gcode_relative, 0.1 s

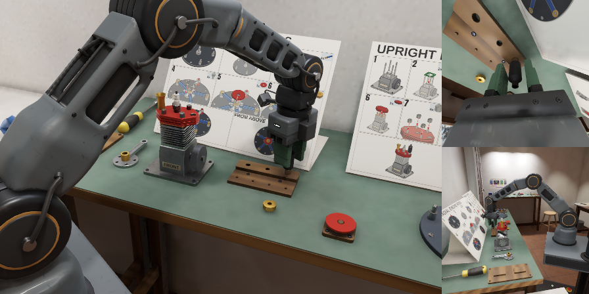R 598 7 59, 0 0 -100, 100 2 0, 33. Base. Camera -5 -469 488, 57 66 -48, 76 -65 2

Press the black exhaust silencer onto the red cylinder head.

G91 G1 X0.0 Y0.0 Z0.0 A0.0 B0.0 C0.0 S0.5
